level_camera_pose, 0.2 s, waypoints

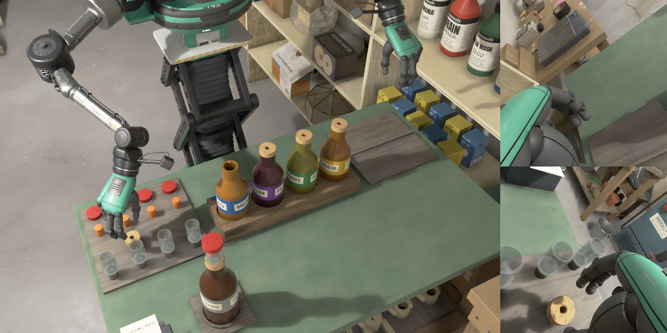R -326 958 751, -1 100 1, -41 0 -91, 49, tips 15 15 125, 24 79 125, 7 79 125, -10 40 66, -21 39 59. L 357 786 1093, -1 100 0, -48 0 88, 53, tips 15 -13 124, 24 -80 126, 7 -81 125, -10 -40 66, -22 -40 59. Base. Camera 1043, -2 71 70, 100 3 0
R419740438499600501459500409049t500500500i500500500m500500500r500500500l500500500 L589696523499600500452500588053t500500500i500500500m500500500r500500500l500500500 B500500500

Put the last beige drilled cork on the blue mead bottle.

R419742438499600501459500409049t500499500l500500499
